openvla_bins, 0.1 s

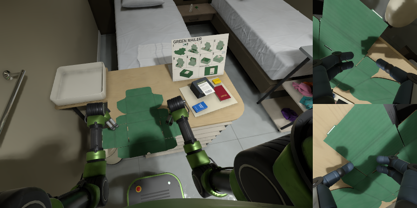R 94 99 919, -14 64 76, -40 66 -63, 47, tips 0 -33 131, 12 31 131, -12 31 131. L -270 127 901, 29 59 75, -62 -49 62, 47, tips 0 33 130, 12 -31 131, -12 -31 131. Base. Head -10 58. Camera 863, 0 -53 -85

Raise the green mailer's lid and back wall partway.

117 142 118 135 136 148 94 128 128 128 128 128 128 128 128 128 126 113 134 132 146 107 94 128 128 127 128 128 128 128 128 128 128 128 128 128 128
